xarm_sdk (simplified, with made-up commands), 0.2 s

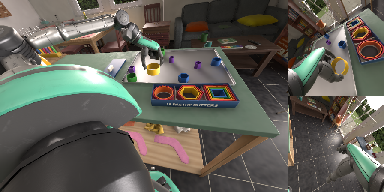R 462 -259 366, -1 0 -100, 100 0 -1, 96, tips 15 -12 123, 21 106 124, 4 106 125, -13 107 122, -28 104 102. L 380 455 95, 0 -1 -100, -90 44 0, 42, tips 15 -9 125, 15 -85 126, 6 -45 62, -10 -43 56, -22 -42 51. Base. Head 57 40. Camera 118 72 355, 30 64 -70, 83 -54 -14
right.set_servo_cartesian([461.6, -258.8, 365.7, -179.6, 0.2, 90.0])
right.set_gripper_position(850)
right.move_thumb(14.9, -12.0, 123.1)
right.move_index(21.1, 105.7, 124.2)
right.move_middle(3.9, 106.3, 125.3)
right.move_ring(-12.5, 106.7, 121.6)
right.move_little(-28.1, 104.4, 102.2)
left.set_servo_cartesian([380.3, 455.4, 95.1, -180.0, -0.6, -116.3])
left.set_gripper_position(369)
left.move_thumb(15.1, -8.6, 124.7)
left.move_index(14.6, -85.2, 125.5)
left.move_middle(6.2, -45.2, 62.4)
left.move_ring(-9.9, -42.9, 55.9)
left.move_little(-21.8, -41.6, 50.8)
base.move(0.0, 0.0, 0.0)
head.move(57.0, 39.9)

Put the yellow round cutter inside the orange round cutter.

right.set_servo_cartesian([461.6, -259.0, 365.7, -179.6, 0.2, 90.0])
left.set_servo_cartesian([368.0, 420.3, 95.8, -180.0, -1.1, -125.8])
left.set_gripper_position(232)
left.move_thumb(15.0, -16.7, 124.4)
left.move_index(14.9, -76.9, 125.4)
left.move_middle(6.2, -44.4, 62.9)
left.move_ring(-10.0, -43.2, 55.8)
left.move_little(-21.1, -40.8, 51.5)
base.move(0.1, 0.1, 0.0)
head.move(56.9, 39.8)
